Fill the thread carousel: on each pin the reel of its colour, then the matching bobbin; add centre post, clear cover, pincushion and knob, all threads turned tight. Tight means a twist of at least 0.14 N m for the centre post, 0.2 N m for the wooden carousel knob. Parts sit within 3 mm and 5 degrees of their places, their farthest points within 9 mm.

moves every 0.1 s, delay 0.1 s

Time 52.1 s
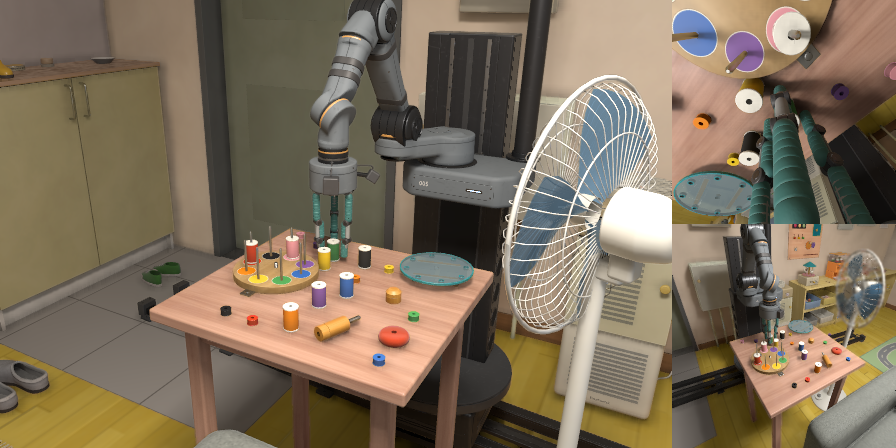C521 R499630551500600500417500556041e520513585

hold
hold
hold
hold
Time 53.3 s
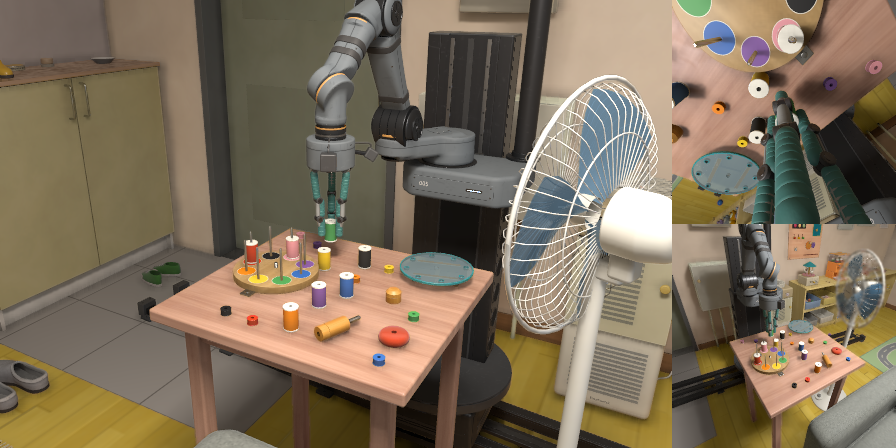C521 R497615549500600500417500556026e523509591

R469478461501498500500
R467488457
R466496456500498501500
R467502458499498501500
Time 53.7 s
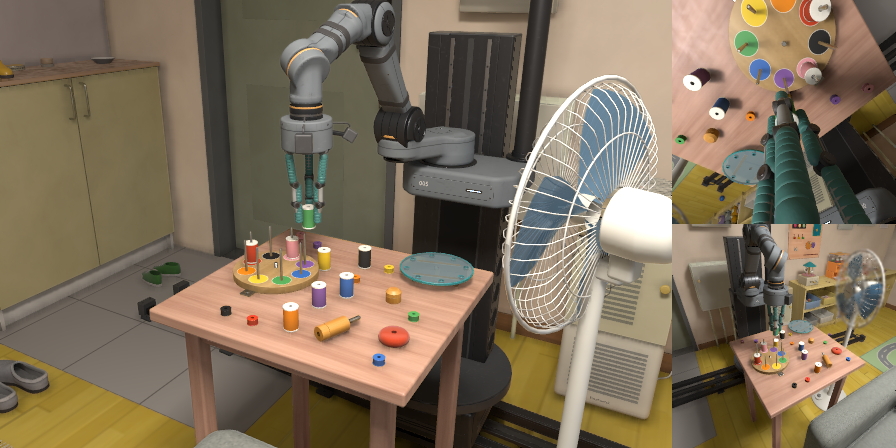C521 R485604533501600501416500554026e517516579

R474507467499498501500
R482509477
R491506488
R497502496
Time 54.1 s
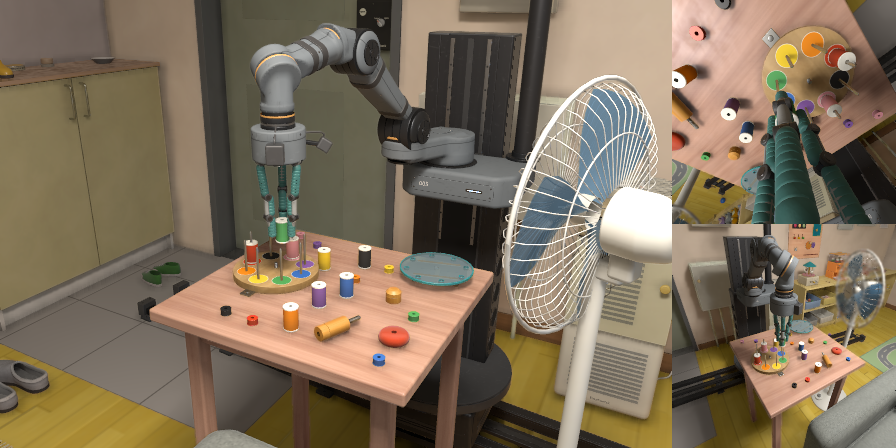C521 R473606519501600501414500552026e509528565

hold
hold
R501504500
R501508500
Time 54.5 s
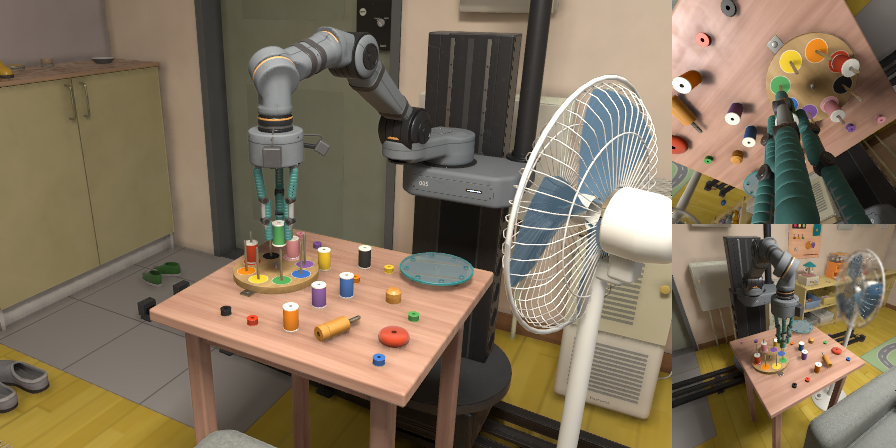C521 R473607518500600500414500552026e509529564

R500512500
R500516500
R500525500
R500533500
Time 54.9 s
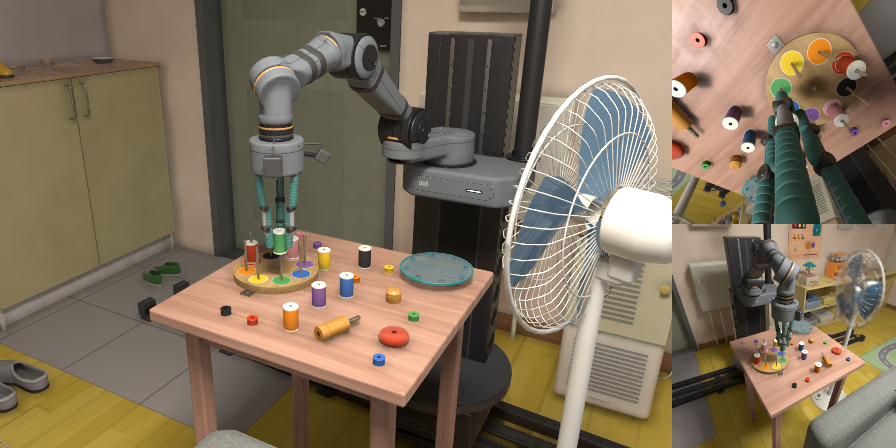C521 R473612518500600501414500552026e508530564

R500533500
R500526500
R500513500
R500504500
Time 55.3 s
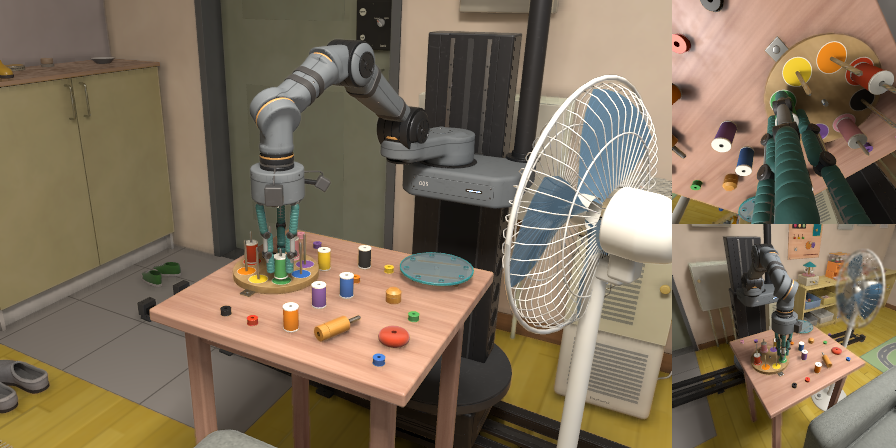C521 R473625518500600501414500552026e507533562

hold
hold
R501499500500500500514
hold
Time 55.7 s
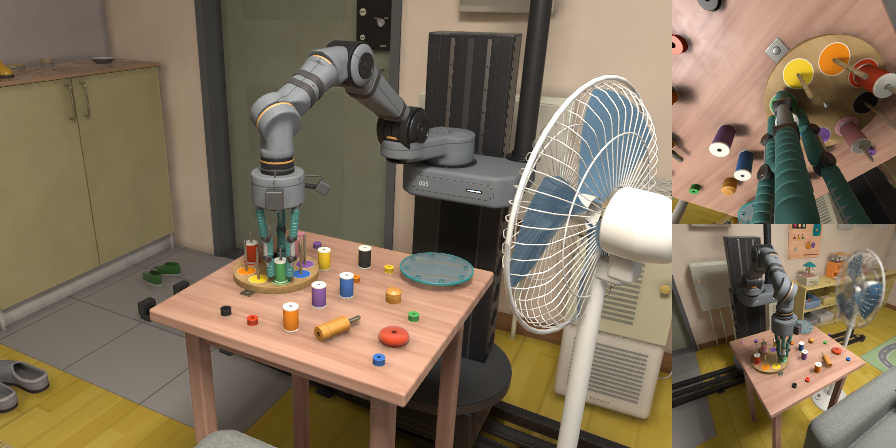C521 R473626518500600500414500552026e507533562

R500500500
hold
R500499500
R500491500
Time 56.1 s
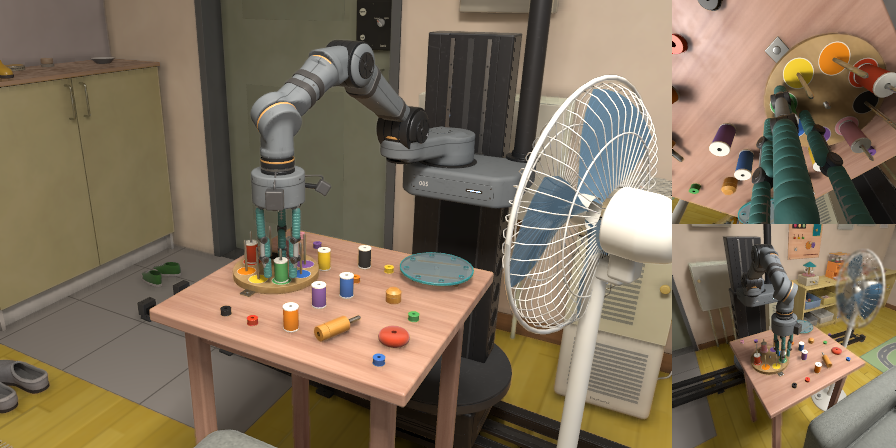C521 R473626518500600500414500552040e507533562

R500482499
R502471497
R506464495
R511468490500499500500
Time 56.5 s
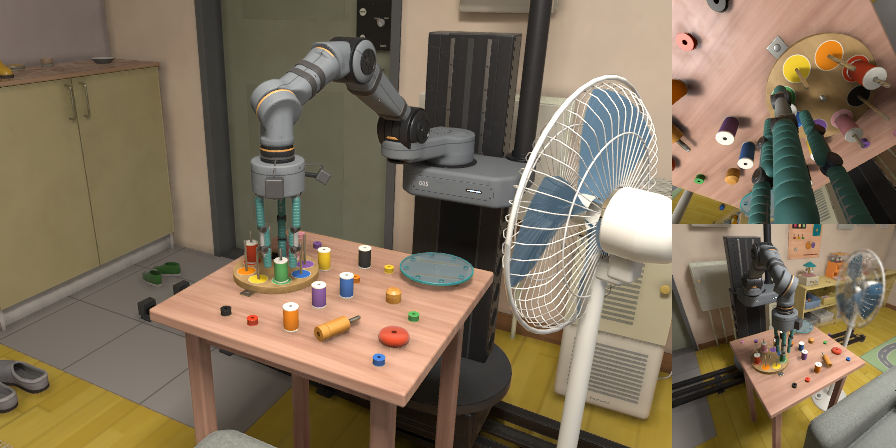C521 R473619517500600500414500552040e508531563

R516479484
R522493478
R527506474501499500500
R528516473500498500500
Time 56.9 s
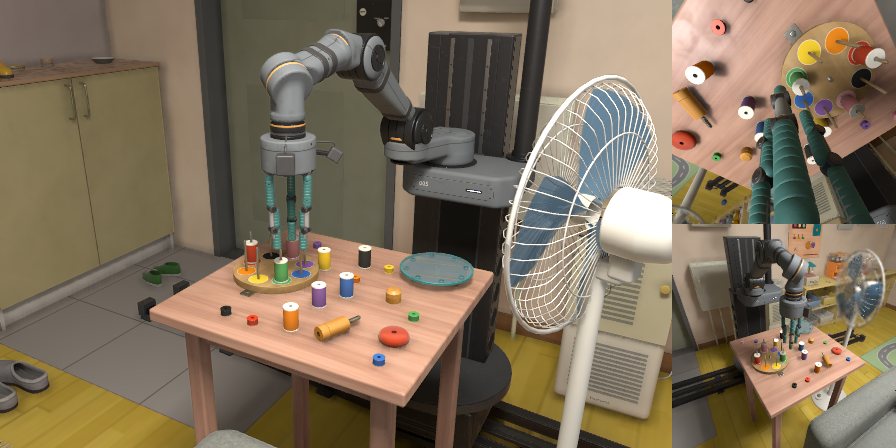C521 R480609511500600500414500551040e513530560

R526523475
R518521482e506512488
R511516488500499500500
R504508495
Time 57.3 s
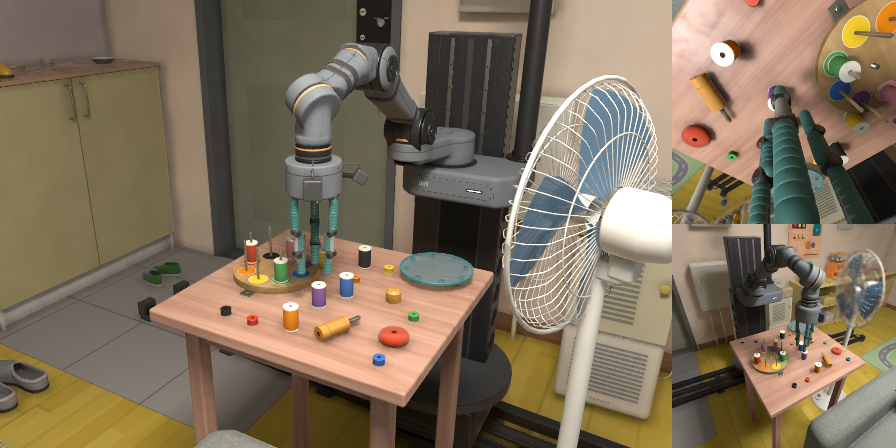C521 R491617501500600501413500549040e518535552

hold
hold
hold
R500508501
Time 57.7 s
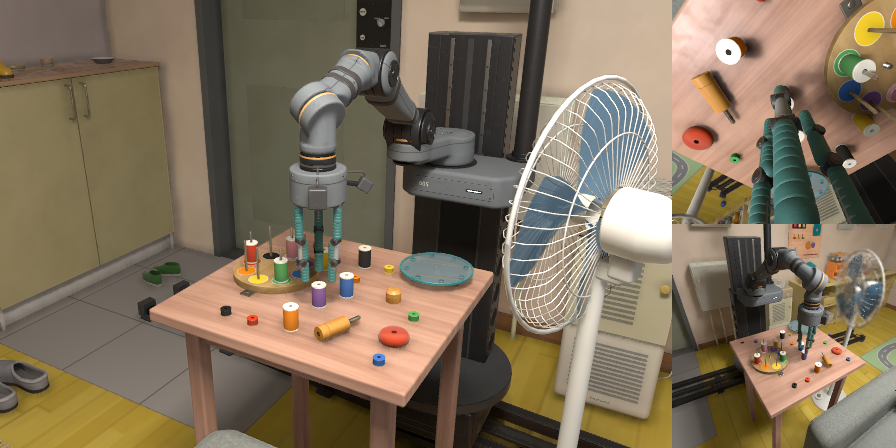C521 R492619499500600500413500549040e518536551

R500515501
R499519500
R499520500
R500517500
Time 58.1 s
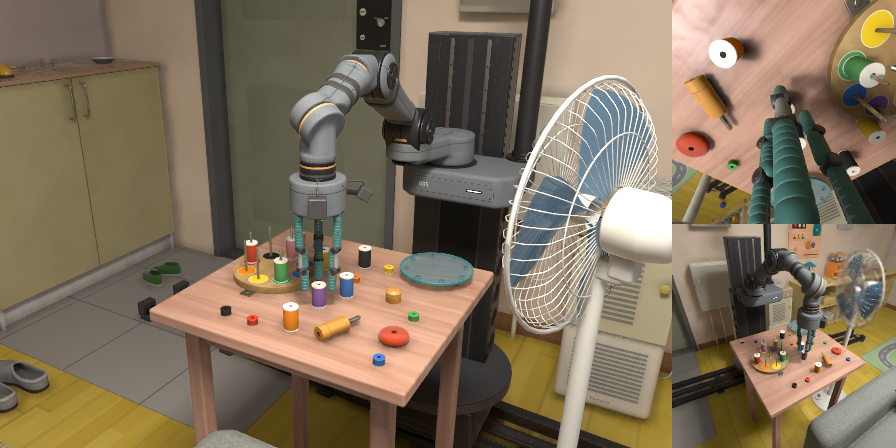C521 R492625500500600501413500549040e518538550

R501512500
R500506500
hold
hold
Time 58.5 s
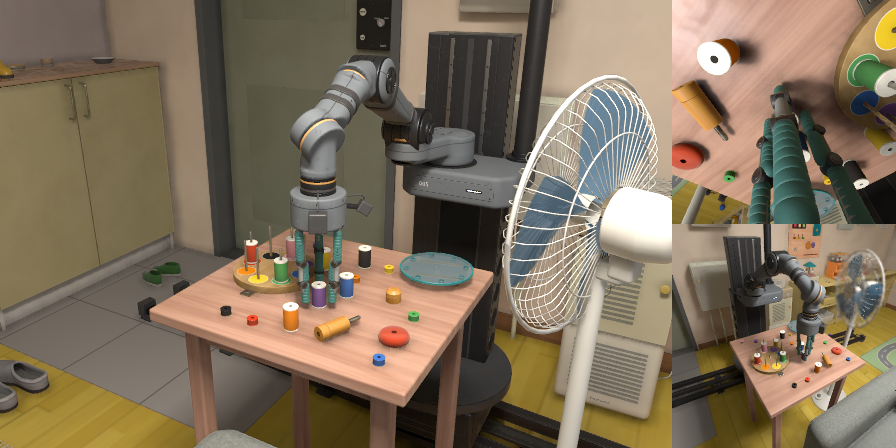C521 R492630499500600500413500549040e517539550

hold
R500500500500500500481
hold
hold
hold
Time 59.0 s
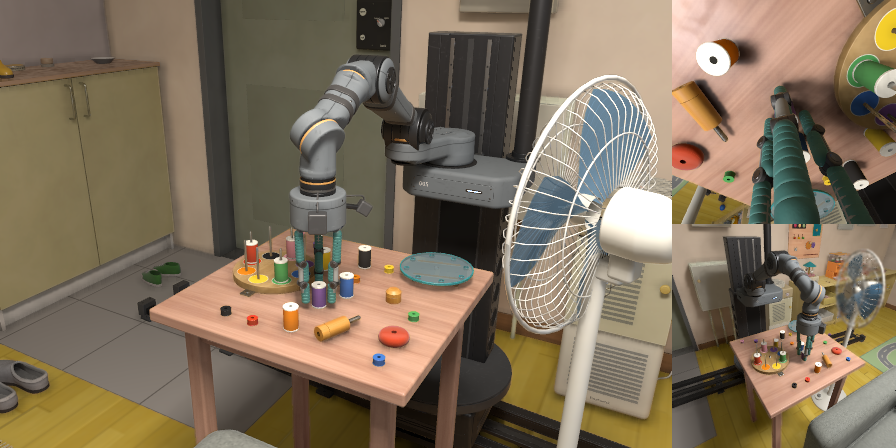C521 R492630500500600500413500549036e517539550

hold
hold
hold
R500500500500500500495
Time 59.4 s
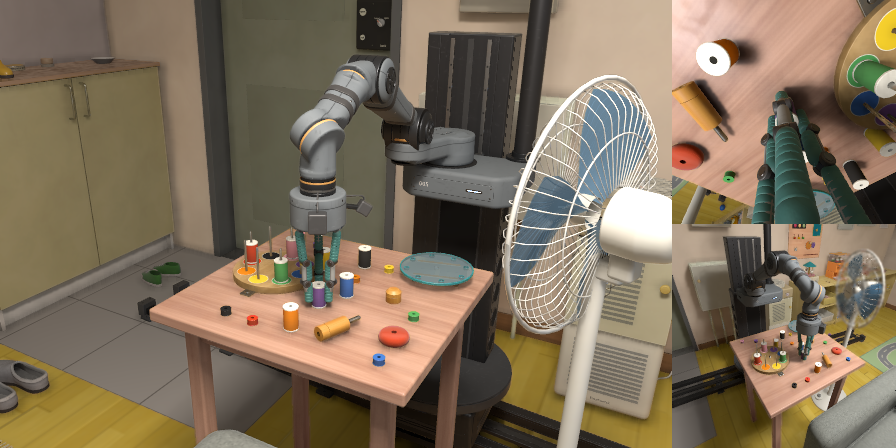C521 R492630500500600500413500549025e517539550

R500495501
R499485503
R497474511
R495466522500501500500
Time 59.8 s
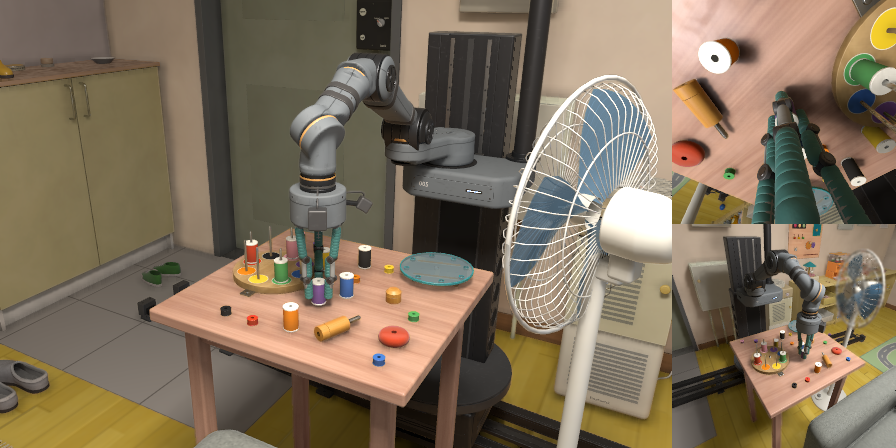C521 R492627500500600500413500549025e517538551

R493463532500502500500
R492465539
R492469542501501499500
R491473545501502499500
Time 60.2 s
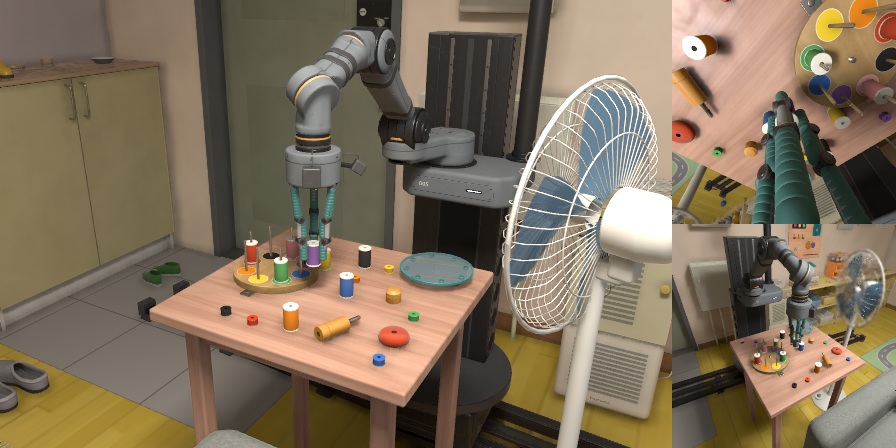C521 R489612513499600499414500550025e517525564

R491481545
R491490543502502499500
R493500533
R495510519501501500500
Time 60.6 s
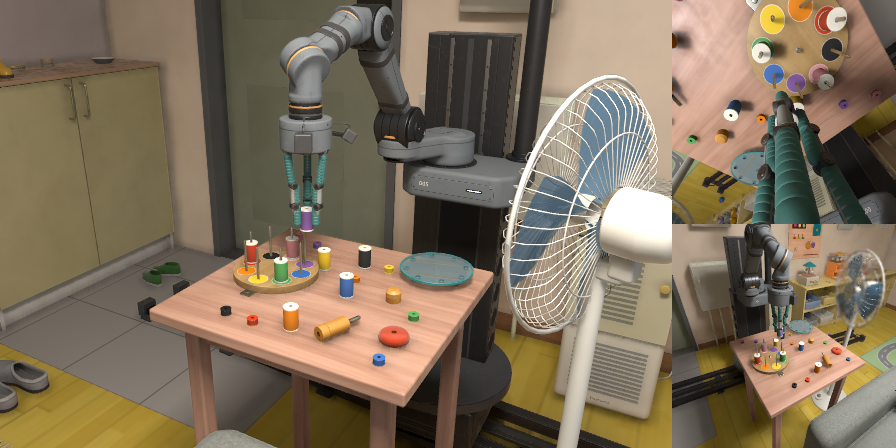C521 R485604532500600499415500553025e517516580

R498512508
R500506503
hold
hold
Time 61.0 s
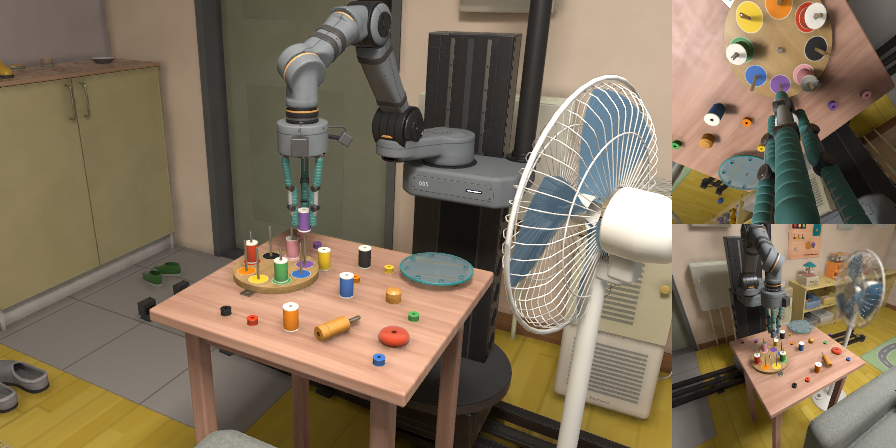C521 R484607537500600500415500553025e517515583

hold
R500504499
R500510499
R499517500
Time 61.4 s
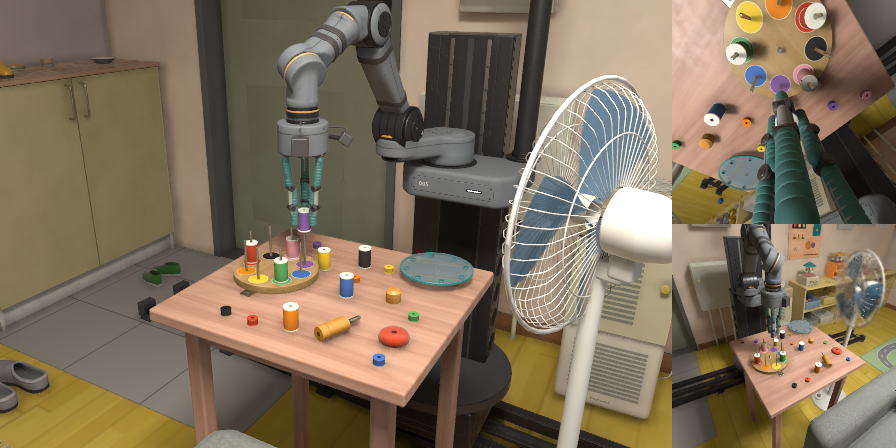C521 R484608537500600500416500553025e516515582

R499522500
R500527500
R500530500
R500527500
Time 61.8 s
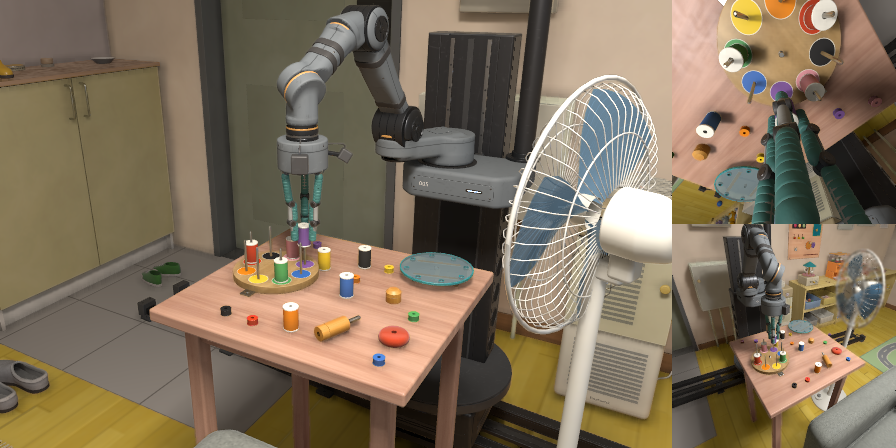C521 R484617537500600500415500553025e514517580

R500521501
R500511500
hold
hold
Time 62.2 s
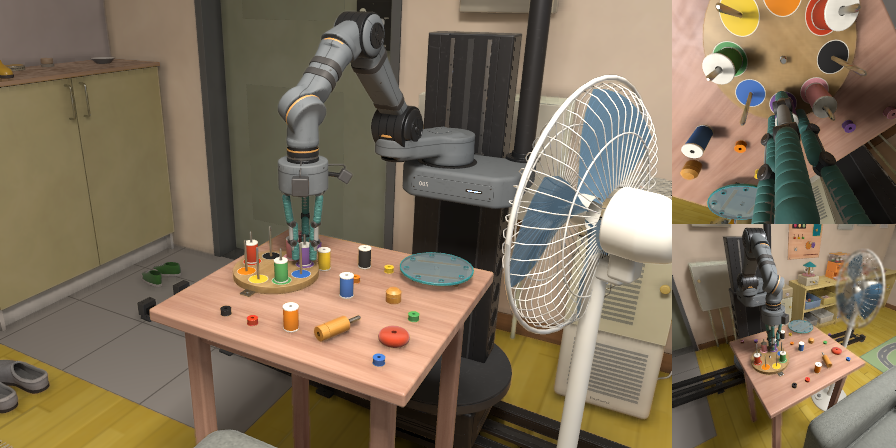C521 R484626537500600500415500553025e512520577

hold
hold
R500500500500500500515
hold
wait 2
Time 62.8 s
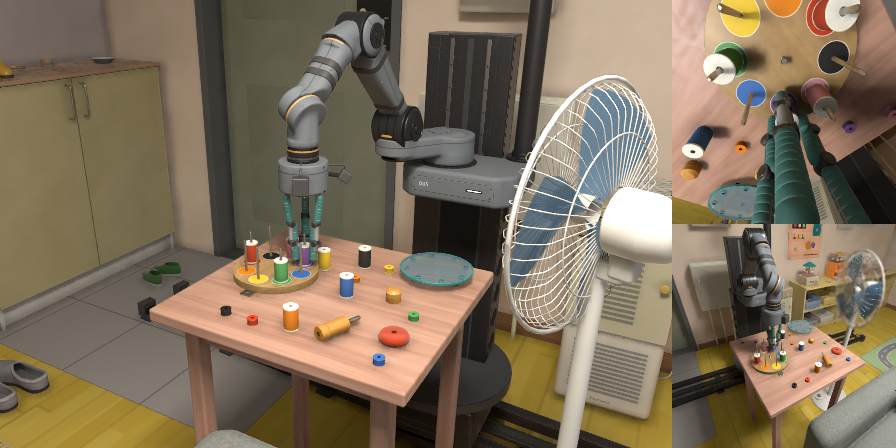C521 R484626537500600500415500553029e512520577

hold
hold
R500494500
R500485500
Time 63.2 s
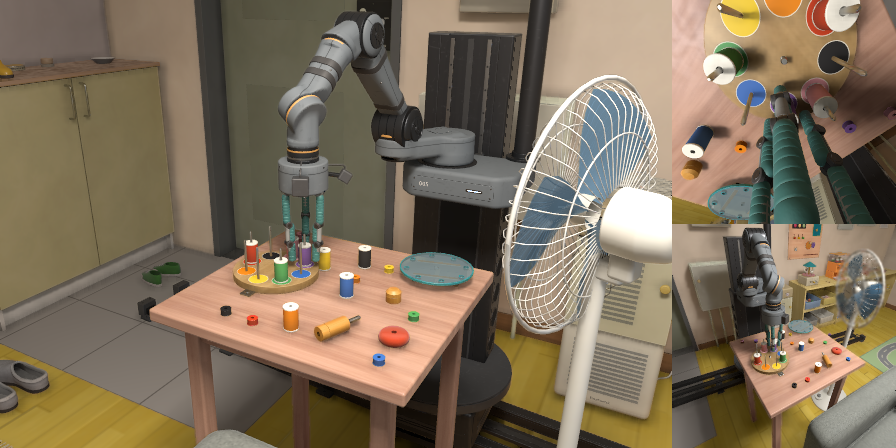C521 R484626537500600500415500553040e512520577

R501473501
R503463501
R510464502
R521474503501499500500
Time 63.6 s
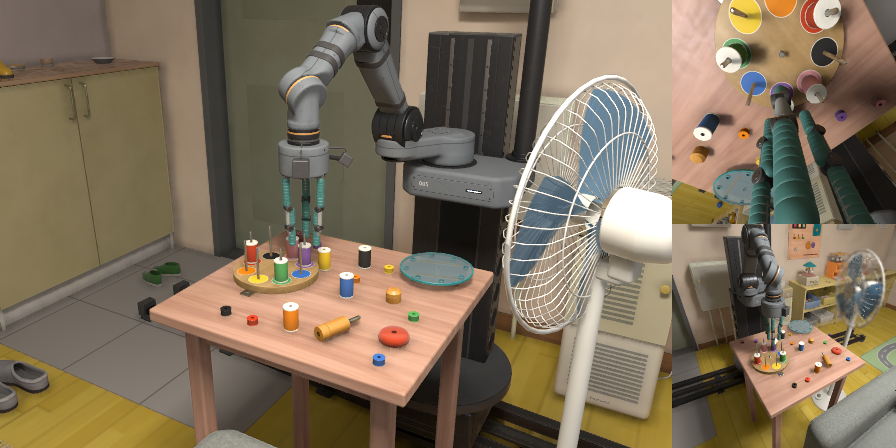C521 R484615537500600500415500553041e515516581

R533489505501498499500
R543503507500498499500e519490513
R547513508500498500500e519491511
R546520509500498500500
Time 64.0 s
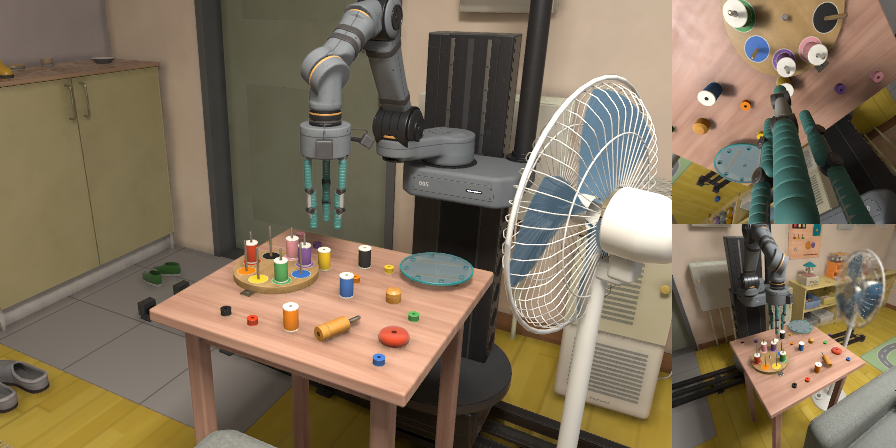C521 R498609539500600500414500551040e524511586

R539522507
R528519504501499499500
R515512503
R506506501
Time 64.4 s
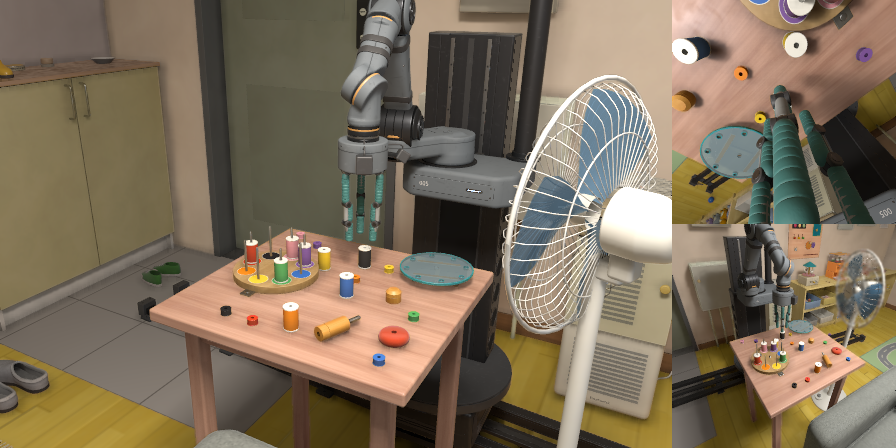C521 R514618542499600500413499549040e530509587

hold
hold
hold
R499507500
